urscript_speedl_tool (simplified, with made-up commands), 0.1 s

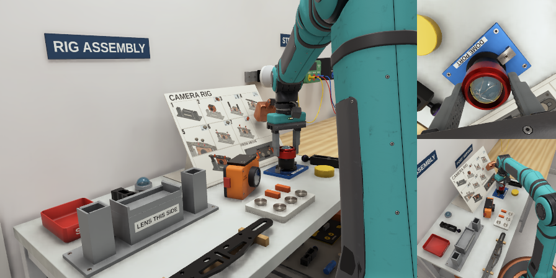R 231 256 959, -1 100 0, -95 0 -32, 58. Camera 323, -1 21 98, 100 5 0

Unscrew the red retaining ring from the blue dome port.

speedl(in_tool([0.006, 0.000, -0.004, 0.01, -0.01, 1.13]), a=5)
rq_move(94)
